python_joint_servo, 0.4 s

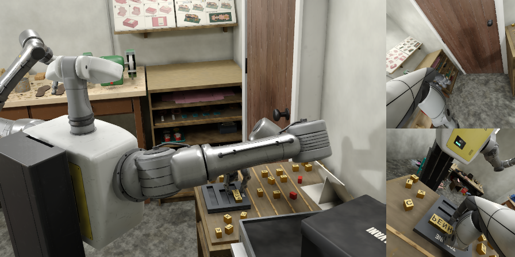R joints 83 59 -98 92 -44 70 73, 509 -163 49, 0 0 -100, -74 67 0, 12, tips 15 31 134, 17 70 135, 7 49 67, -11 47 61. L joints -16 82 64 124 95 -100 25, 381 557 338, 0 0 -100, -100 0 0, 104, tips 9 10 133, 25 -112 135, 6 -113 135, -11 -113 131. Torso joints 685. Camera -527 -882 823, 70 60 -39, 64 -77 -5
right.servo_j([1.444, 1.035, -1.718, 1.604, -0.769, 1.215, 1.271])
right.gripper.move(0.012)
right.move_thumb(0.015, 0.031, 0.134)
right.move_index(0.017, 0.070, 0.135)
right.move_middle(0.007, 0.049, 0.067)
right.move_ring(-0.011, 0.047, 0.061)
left.servo_j([-0.280, 1.435, 1.115, 2.167, 1.666, -1.754, 0.437])
left.gripper.move(0.104)
left.move_thumb(0.009, 0.010, 0.133)
left.move_index(0.025, -0.112, 0.135)
left.move_middle(0.006, -0.113, 0.135)
left.move_ring(-0.011, -0.113, 0.131)
torso.move(0.685)

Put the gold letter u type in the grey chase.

right.servo_j([1.457, 1.043, -1.713, 1.609, -0.764, 1.227, 1.278])
right.gripper.move(0.014)
right.move_thumb(0.016, 0.030, 0.134)
right.move_index(0.017, 0.072, 0.135)
right.move_middle(0.007, 0.048, 0.068)
